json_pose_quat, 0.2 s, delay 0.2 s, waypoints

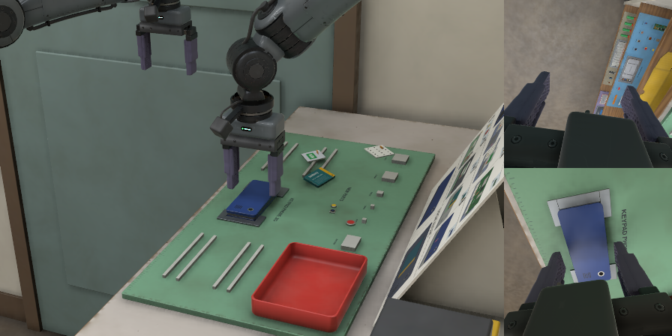R 160 -293 50, 0 0 -100, -1 -100 0, 65. L 463 17 126, 0 0 -100, 0 -100 0, 94. Base. Camera -965 -754 661, 83 34 -43, 37 -93 -2
{"right": {"position": [0.160, -0.293, 0.050], "rotation": [0.001, 1.000, -0.004, 0.000], "gripper": 0.065}, "left": {"position": [0.463, 0.017, 0.126], "rotation": [0.000, -1.000, 0.000, 0.000], "gripper": 0.094}, "base": [0.000, 0.000, 0.000]}

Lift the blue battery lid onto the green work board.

{"right": {"rotation": [0.000, 1.000, 0.000, 0.000]}}
